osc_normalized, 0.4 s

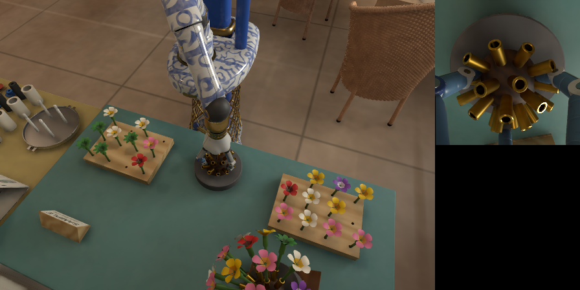R 445 235 65, 1 0 -100, -66 75 -1, 75, tips 0 -43 147, 34 27 146, -44 20 147. Base. Camera 931 430 867, -55 -22 -81, -35 94 -1

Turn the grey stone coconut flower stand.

[0.000, 0.000, 0.000, 0.001, 0.006, 0.256, 0.17, 0.000, 0.022, -0.009, -0.032, -0.016, -0.009, 0.027, -0.019, -0.010, 0.000, 0.000, 0.000]
